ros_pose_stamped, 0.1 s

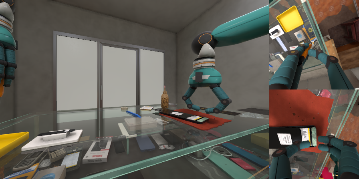R 385 -365 33, 0 1 -100, -98 -22 0, 18, tips 0 -18 128, 12 17 130, -12 17 129. L 576 232 143, -6 -5 -100, 50 86 -7, 0, tips 0 -7 136, 12 -22 156, -12 -15 155. Base. Head -22 0. Camera 192 -34 112, 92 -38 0, -38 -92 0
right_pose: {position: {x: 0.3845, y: -0.3651, z: 0.0334}, orientation: {x: -0.780, y: 0.625, z: 0.004, w: 0.004}}
right_gripper: {position: 0.0178}
right_thumb: {thumb_x: 0.0000, thumb_y: -0.0181, thumb_z: 0.1280}
right_index: {index_x: 0.0115, index_y: 0.0165, index_z: 0.1297}
right_middle: {middle_x: -0.0115, middle_y: 0.0171, middle_z: 0.1293}
left_pose: {position: {x: 0.5764, y: 0.2322, z: 0.1433}, orientation: {x: -0.258, y: -0.965, z: 0.031, w: 0.022}}
left_gripper: {position: 0.0000}
left_thumb: {thumb_x: 0.0000, thumb_y: -0.0074, thumb_z: 0.1364}
left_index: {index_x: 0.0115, index_y: -0.0223, index_z: 0.1556}
left_middle: {middle_x: -0.0115, middle_y: -0.0148, middle_z: 0.1554}
base: {forward: 0.0000, left: 0.0000, turn_left: 0.000}
head: {pan: -0.391, tilt: 0.001}

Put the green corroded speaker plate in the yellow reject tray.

right_pose: {position: {x: 0.3840, y: -0.3651, z: 0.0337}, orientation: {x: -0.780, y: 0.625, z: 0.003, w: 0.005}}
right_gripper: {position: 0.0220}
right_thumb: {thumb_x: 0.0000, thumb_y: -0.0203, thumb_z: 0.1296}
right_index: {index_x: 0.0115, index_y: 0.0191, index_z: 0.1313}
right_middle: {middle_x: -0.0115, middle_y: 0.0190, middle_z: 0.1309}
left_pose: {position: {x: 0.5762, y: 0.2319, z: 0.1434}, orientation: {x: -0.258, y: -0.965, z: 0.031, w: 0.022}}
left_thumb: {thumb_x: 0.0000, thumb_y: -0.0087, thumb_z: 0.1357}
left_index: {index_x: 0.0115, index_y: -0.0178, index_z: 0.1544}
left_middle: {middle_x: -0.0115, middle_y: -0.0138, middle_z: 0.1555}
base: {forward: 0.0000, left: 0.0001, turn_left: 0.000}
